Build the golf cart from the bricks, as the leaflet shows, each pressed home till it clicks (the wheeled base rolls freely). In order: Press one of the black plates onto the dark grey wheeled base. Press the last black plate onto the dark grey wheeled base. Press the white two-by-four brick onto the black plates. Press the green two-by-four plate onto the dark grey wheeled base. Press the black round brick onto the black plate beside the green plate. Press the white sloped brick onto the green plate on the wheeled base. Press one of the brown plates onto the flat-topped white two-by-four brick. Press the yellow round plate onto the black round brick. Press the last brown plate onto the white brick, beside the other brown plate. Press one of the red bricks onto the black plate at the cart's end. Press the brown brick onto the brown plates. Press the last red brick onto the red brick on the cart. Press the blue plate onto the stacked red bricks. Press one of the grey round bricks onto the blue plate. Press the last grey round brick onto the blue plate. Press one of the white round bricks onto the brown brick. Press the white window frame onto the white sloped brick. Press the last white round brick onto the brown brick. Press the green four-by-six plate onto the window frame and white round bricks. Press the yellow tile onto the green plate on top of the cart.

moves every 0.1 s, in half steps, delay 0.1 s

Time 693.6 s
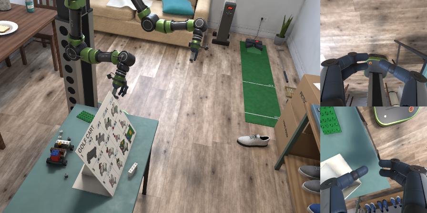C540 R468759564500600500547500588021t500480629i512519630m488519631e400718615 L577736645501600500469500405020t500519629i512482631m488482631e505698692

B539488534
B528491525
B514496513
hold
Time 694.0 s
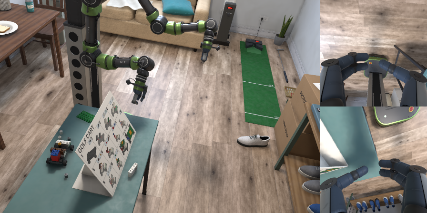C540 R494760558499600500538500592021t500480629i512519630m488519631e419718603 L595738650500600500479500402020t500519629i512482631m488482631e515698691

hold
hold
hold
hold
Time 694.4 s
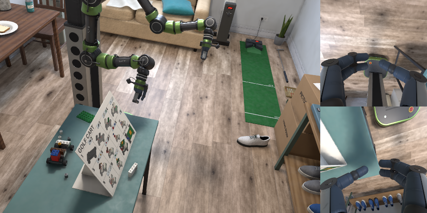C540 R493759560500600500538500593021t500480629i512519630m488519631e420718603 L593736652501600500479500402020t500519629i512482631m488482631e516698691

hold
hold
hold
hold
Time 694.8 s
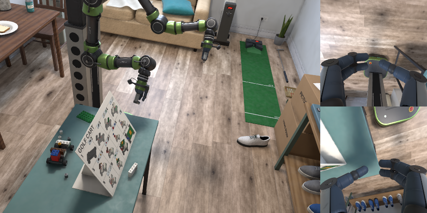C540 R495759559500600500538500593021t500480629i512519630m488519631e421718603 L595737651500600500479500402020t500519629i512482631m488482631e516698691

hold
hold
R523486491496502488500
R547468484491502473500
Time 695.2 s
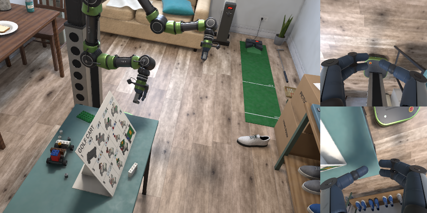C540 R495759559500600500538500593021t500480629i512519630m488519631e421718603 L595737651500600500479500402020t500519629i512482631m488482631e516698691

R570440473486504458500
R580414470482506452500
R573386472483510455500
R557364474486512463500
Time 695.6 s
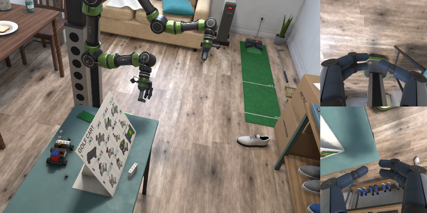C540 R505751555519598493540499592021t500480629i512519630m488519631e422718602 L595737651500600500479500402020t500519629i512482631m488482631e516698691

R535352470490514470500
R513352460491514477500
R488372436492516486500
R464398407491518495500
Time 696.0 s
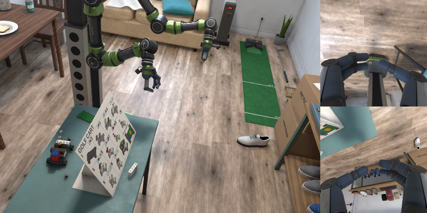C540 R513730551536592484545498589021t500480629i512519630m488519631e430718599 L595737651500600500479500402020t500519629i512482631m488482631e516698691

R443434384489518500500
R423464375490518505500
R404486380493518508500
R387496393496518511500
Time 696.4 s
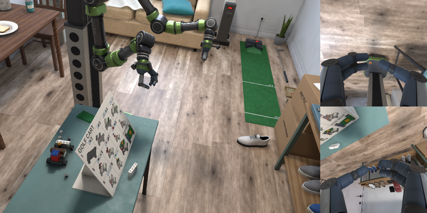C540 R506713532536590475555501584021t500480629i512519630m488519631e438718595 L595737651500600500479500402020t500519629i512482631m488482631e516698691

R369504412499518515500
R357508431503518516500
R349510447507518515500
R345510458509518516500
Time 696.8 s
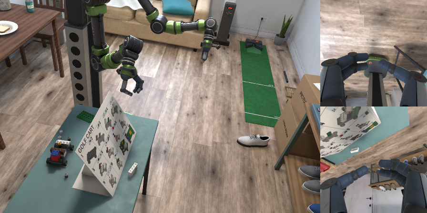C540 R488713516529592472562505578021t500480629i512519630m488519631e436718594 L595737651500600500479500402020t500519629i512482631m488482631e516698691

R342512466511520515500
R342514470512520513500
R342514470514520509500
R341514468516520508500
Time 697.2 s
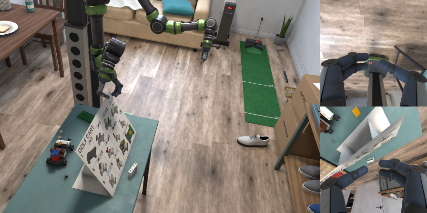C540 R458715508517595475571505571021t500480629i512519630m488519631e433718594 L595737651500600500479500402020t500519629i512482631m488482631e516698691

R343512462517522506500
R345514458518522505500
R348522451518522503500
R354534451518522503500
